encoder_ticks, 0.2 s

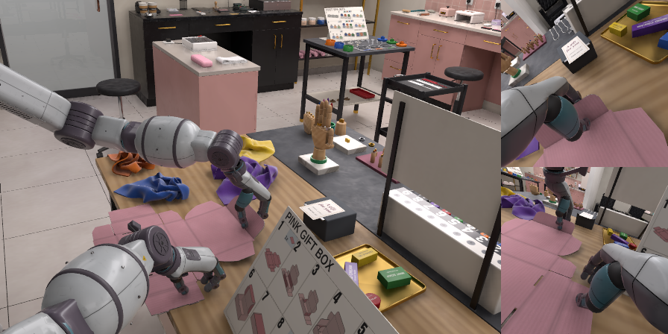R joints 20 55 -47 116 15 -46 69, 530 -208 25, 8 27 -96, 100 -3 8, 34, tips 22 32 153, 30 86 154, 6 86 154. L joints 55 12 -58 70 28 -75 46, 762 -31 37, -22 1 -97, -97 2 22, 3, tips 23 -50 149, 30 -72 152, 6 -75 152. Torso joints 565. Base. Camera 223 -1066 794, 42 80 -44, 89 -45 3
2270,2679,1516,3372,2222,1525,2830,34,22,32,153,30,86,154,6,86,154,2676,2189,1389,2844,2363,1199,2568,3,23,-50,149,30,-72,152,6,-75,152,565,0,0,2048

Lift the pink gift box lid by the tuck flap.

2264,2672,1516,3363,2208,1532,2833,35,21,30,153,30,86,154,6,86,154,2677,2189,1389,2845,2360,1203,2568,8,22,-46,151,30,-75,154,6,-78,154,564,0,0,2048
